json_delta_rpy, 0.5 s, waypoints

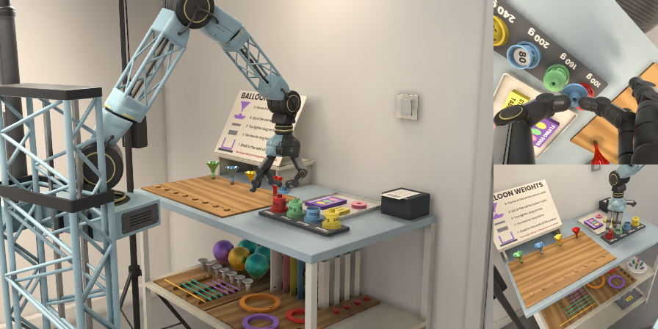R 611 -256 110, 0 1 -100, -34 94 1, 10, tips 0 -19 158, 30 94 177, 0 14 160, -30 94 177. Camera -1037 -1296 584, 79 57 -20, 58 -81 -1

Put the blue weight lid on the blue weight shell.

{"arm": {"position": {"x": -12.2, "y": -105.2, "z": -5.5}, "rotation": {"roll": -0.4, "pitch": 0.1, "yaw": 6.2}, "grip": 0.00, "thumb": {"thumb_x": 0.0, "thumb_y": 7.5, "thumb_z": -4.2}, "index": {"index_x": 0.0, "index_y": -0.1, "index_z": 0.1}, "middle": {"middle_x": 0.0, "middle_y": -11.9, "middle_z": -6.2}, "ring": {"ring_x": 0.0, "ring_y": -0.1, "ring_z": 0.1}}}
